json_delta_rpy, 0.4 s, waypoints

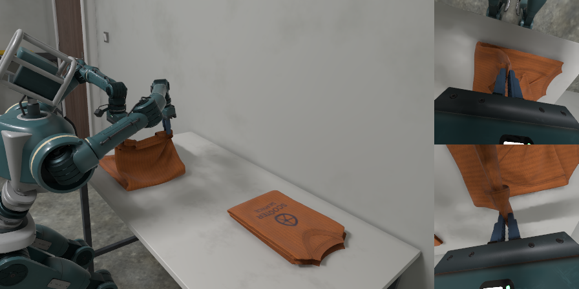R 562 11 984, 17 -1 -99, 0 100 -1, 8. L 326 10 983, 0 0 -100, 1 100 0, 7. Base. Camera -210 -1182 1491, 62 69 -37, 76 -65 8

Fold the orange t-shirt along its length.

{"right": {"position": {"x": -0.3, "y": -0.3, "z": 0.3}, "rotation": {"roll": 0.1, "pitch": 0.0, "yaw": 0.1}, "grip": 0.06}, "left": {"position": {"x": -0.4, "y": -0.3, "z": 0.2}}, "base": {"forward": 0.9, "left": 45.3, "turn_left": 0.0}}
